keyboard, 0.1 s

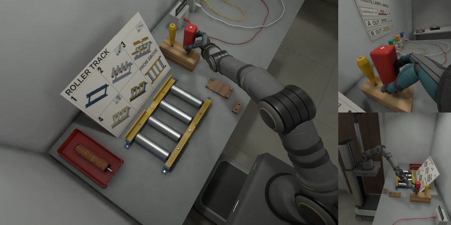R 91 660 577, -71 57 41, 50 0 86, 61, tips 13 3 105, 18 76 105, 3 76 105. Base. Camera 813, 0 94 35, 100 0 0

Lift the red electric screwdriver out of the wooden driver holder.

> x8 thumb 0 1 0 index 0 -1 0 middle 0 -1 0
